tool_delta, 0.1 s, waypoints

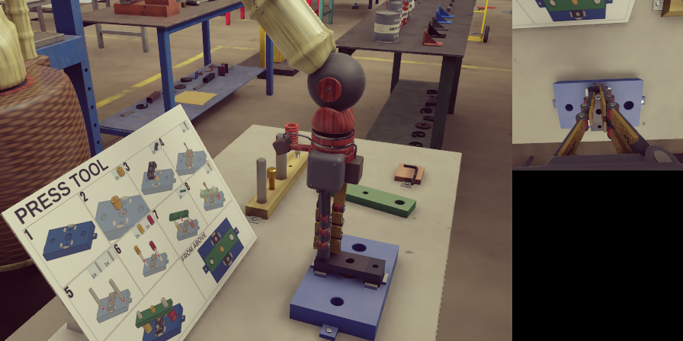R 109 490 715, -1 100 0, 38 0 92, 10. Base. Camera 567, -1 44 90, 100 1 0

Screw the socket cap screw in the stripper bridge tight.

R501502499500500557499 B500500500
